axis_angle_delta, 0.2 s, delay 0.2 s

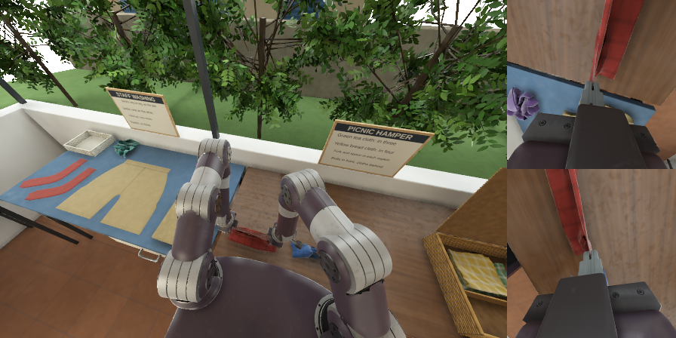R 336 5 126, 23 15 -96, 97 -5 22, 2. L 341 226 124, 27 1 -96, -96 4 -27, 2. Base. Head 15 48. Camera 19 22 957, 64 17 -75, 26 -97 0

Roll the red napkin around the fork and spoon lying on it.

right position: -3.2 0.0 -2.5; rotation: -0.39 0.92 0.01 3.6; gripper: 0.0
left position: -3.0 0.1 -2.5; rotation: -0.05 1.00 0.06 3.4; gripper: 0.0
base: 0.0 0.0 0.0
